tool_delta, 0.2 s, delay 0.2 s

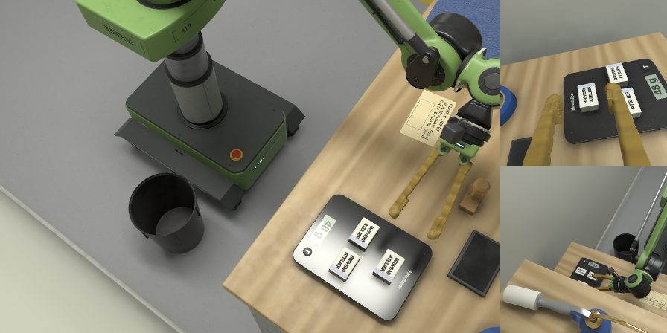R 194 842 316, -48 57 -67, -81 0 59, 56. Camera 966, -10 88 46, 99 11 0

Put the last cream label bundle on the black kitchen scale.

R499499473500500500500
